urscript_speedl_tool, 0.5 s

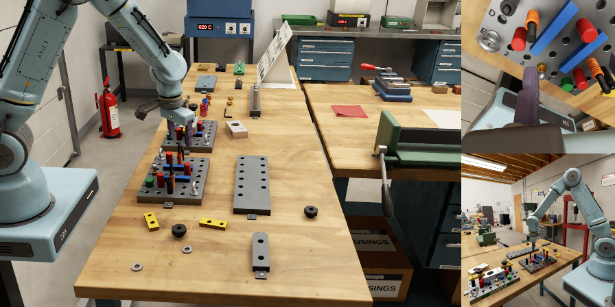R -157 480 1064, 2 100 2, 73 0 -69, 62. Base. Camera 600, 1 45 89, 100 -2 0

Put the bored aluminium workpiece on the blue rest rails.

speedl(in_tool([0.236, -0.043, 0.027, 0.01, 0.04, -0.60]), a=5)
rq_move(34)
set_base([0.000, 0.000, 0.000])
